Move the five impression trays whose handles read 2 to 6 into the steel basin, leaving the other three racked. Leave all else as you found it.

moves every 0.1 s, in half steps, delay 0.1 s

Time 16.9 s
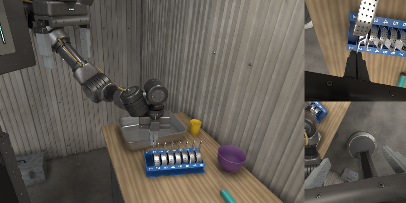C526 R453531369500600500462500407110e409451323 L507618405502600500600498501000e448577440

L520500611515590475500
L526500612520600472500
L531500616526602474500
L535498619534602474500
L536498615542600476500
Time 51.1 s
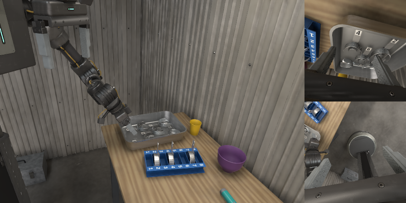C526 R452531369500600500462500407110e409451323 L483626444548586518464501593086e421587502

L457418484
L462446486
L478472490
hold
hold
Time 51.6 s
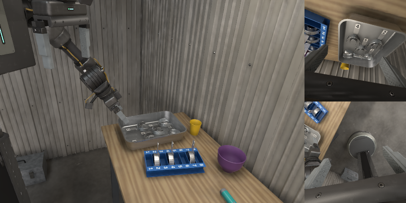C526 R452531369500600500462500407110e409451324 L474610440549585519464500593110e427584502

hold
hold
L498500499
hold
hold
hold
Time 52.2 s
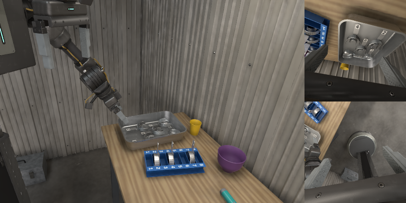C526 R452531369500600500462500407110e409451324 L474610440548585519463500593110e427584502

hold
hold
hold
hold
hold
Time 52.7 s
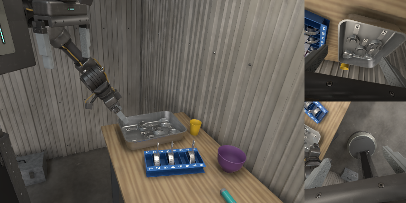C526 R452531369500600500462500407110e409451324 L474610440548585519463500593110e427584502

hold
